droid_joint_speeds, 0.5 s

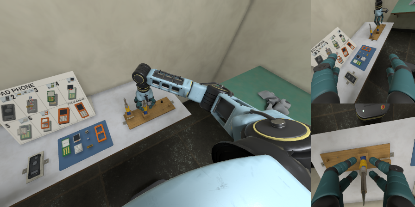R joints 50 34 -56 87 57 -96 -40, 508 -182 150, 0 0 -100, 14 99 0, 27, tips 19 -22 131, 19 22 131, -19 22 131, -19 -22 131. L joints -23 30 65 131 -76 101 -152, 321 366 367, 56 -62 -55, -82 -50 -27, 112, tips 19 66 131, 19 -66 131, -19 -66 131, -19 66 131. Torso joints 810. Base. Head -28 52. Camera 118 -35 702, 54 -29 -79, -48 -88 0

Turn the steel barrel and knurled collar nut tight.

[0.16, 0.08, -0.18, -0.08, 0.15, 0.12, -1.86, 0.75, 0.000, 0.000, 0.000, 0.000, 0.000, 0.000, 0.000, 0.000, 0.000, 0.000, 0.000, 0.000, 0.00, 0.00, 0.00, 0.00, 0.00, 0.00, 0.00, 0.00, 0.000, 0.000, 0.000, 0.000, 0.000, 0.000, 0.000, 0.000, 0.000, 0.000, 0.000, 0.000, 0.000, 0.000, 0.000, 0.000, 0.00, 0.00]
